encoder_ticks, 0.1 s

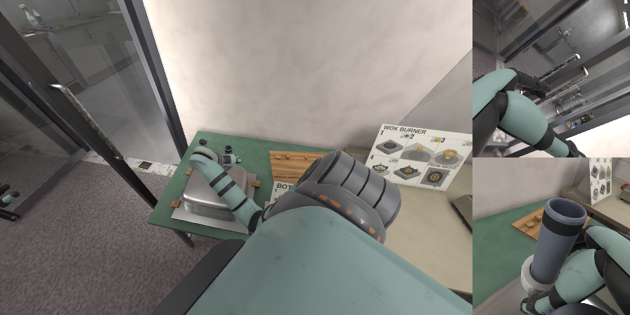R joints 11 -2 3 104 2 -141 173, 388 -363 228, 39 -31 -87, -62 -78 0, 61, tips 13 2 105, 18 76 105, 4 76 105. L joints 14 26 -4 128 51 -57 123, 480 150 503, 43 -90 10, -88 -39 27, 81, tips 13 10 103, 18 -89 104, 3 -89 105. Torso joints 395. Base. Head -46 49. Camera 52 -56 784, 45 -47 -76, -72 -70 1
2173,2020,2080,3235,2069,443,4022,61,13,2,105,18,76,105,4,76,105,2209,2349,2001,3510,2625,1405,3452,81,13,10,103,18,-89,104,3,-89,105,395,0,0,2048,1525,2604

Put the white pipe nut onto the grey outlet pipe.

2161,2029,2069,3251,2068,463,3996,65,12,-1,104,18,77,105,3,76,105,2208,2350,2001,3510,2626,1405,3452,81,13,10,103,18,-89,104,3,-89,105,395,0,0,2048,1526,2603
